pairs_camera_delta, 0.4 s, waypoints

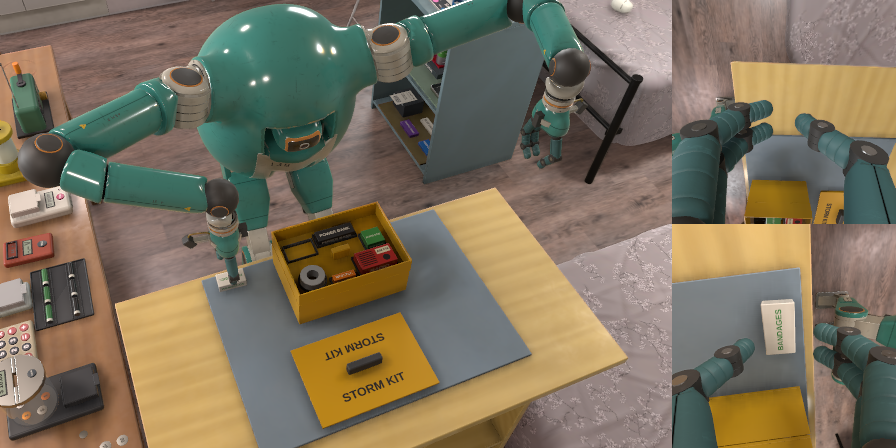R -230 90 1385, -6 59 80, -33 -77 55, 53, tips 0 -35 145, 12 34 146, -12 35 147. L 439 -147 1405, -2 64 76, 37 72 -59, 19, tips 0 19 145, 12 -18 146, -12 -17 147. Base. Camera 1893, 3 -64 -76

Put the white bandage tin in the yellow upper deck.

R: position x=-1 y=+16 z=+15 rotation rx=+0.0 ry=+0.0 rz=+0.1 grip=-11 thumb thumb_x=+0 thumb_y=+8 thumb_z=+0 index index_x=+0 index_y=-6 index_z=+0 middle middle_x=+0 middle_y=-7 middle_z=-1 | L: position x=+0 y=+0 z=+0 rotation rx=+0.0 ry=+0.1 rz=+0.0 grip=+1 thumb thumb_x=+0 thumb_y=+0 thumb_z=+0 index index_x=+0 index_y=+0 index_z=+0 middle middle_x=+0 middle_y=+0 middle_z=+0
